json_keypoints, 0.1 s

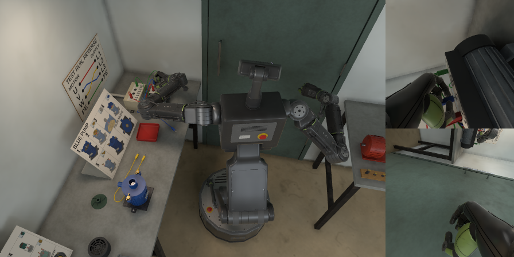R 360 -424 965, 82 -31 -48, 35 94 0, 8, tips 17 31 106, 18 64 108, 7 43 74, -10 41 66, -22 39 59. L 463 507 964, -14 86 -49, -98 -18 -4, 1, tips 15 -36 106, 19 -59 107, 7 -45 63, -10 -43 55, -22 -42 50. Base. Camera -849 276 2220, 61 0 -80, -4 -100 -3
{"right": {"points": [260.6, -387.4, 1022.3, 354.7, -437.2, 965.3, 364.4, -411.2, 965.3], "thumb": [16.9, 30.6, 106.0], "index": [17.6, 63.6, 107.8], "middle": [6.6, 43.1, 73.7], "ring": [-10.0, 40.7, 65.5], "little": [-21.6, 38.7, 59.5]}, "left": {"points": [479.3, 403.7, 1022.8, 452.3, 505.2, 963.8, 472.8, 509.0, 964.6], "thumb": [15.3, -36.3, 105.7], "index": [19.1, -59.1, 107.2], "middle": [6.7, -45.2, 62.7], "ring": [-10.0, -43.3, 55.2], "little": [-21.9, -42.0, 50.2]}, "base": [0.0, 0.0, 0.000]}

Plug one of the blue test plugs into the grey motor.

{"right": {"points": [261.0, -386.9, 1022.5, 355.0, -437.0, 965.5, 364.8, -410.7, 965.4], "thumb": [17.0, 31.0, 105.9], "index": [17.4, 63.5, 107.8], "middle": [6.6, 43.3, 73.4], "ring": [-10.0, 40.7, 64.7], "little": [-21.4, 38.6, 59.6]}, "left": {"points": [478.7, 404.8, 1012.0, 451.4, 506.3, 953.1, 471.1, 509.9, 953.6], "thumb": [20.6, -54.9, 94.1], "index": [22.1, -40.7, 94.2], "middle": [6.8, -44.8, 62.3], "ring": [-10.1, -43.4, 55.1], "little": [-22.2, -41.9, 50.0]}}
